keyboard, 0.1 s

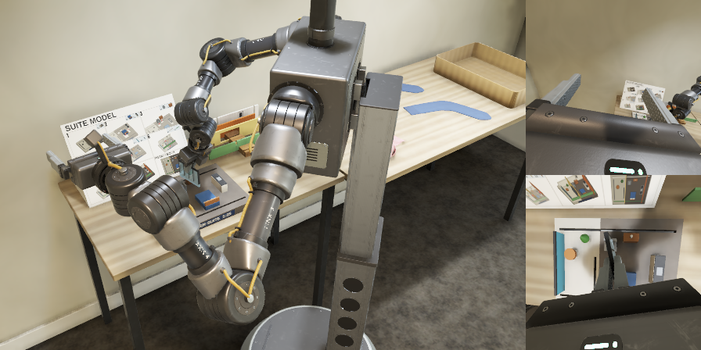R -249 1079 1480, -32 90 28, 66 0 75, 5. L -374 616 914, -65 7 76, 76 6 65, 110. Base. Camera 2022, 0 60 80, 100 -1 0

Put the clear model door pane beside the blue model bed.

R> a7 f8 s16 e3 x5
